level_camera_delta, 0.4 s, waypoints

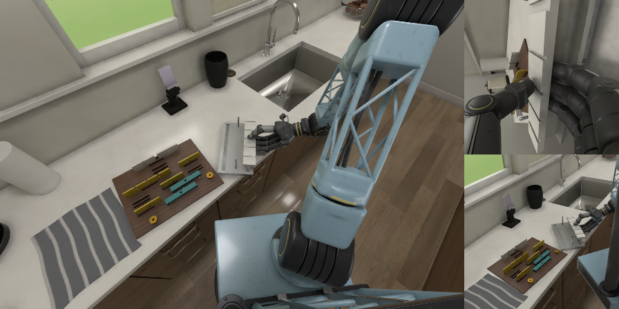R 101 687 541, -91 42 6, 42 91 -3, 18, tips 0 -22 176, 30 19 178, 0 19 178, -30 18 178. Camera 1677, 0 83 56, 100 0 0

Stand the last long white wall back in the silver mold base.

R500500500500500500493t500502500i500494500m500494500r500495500
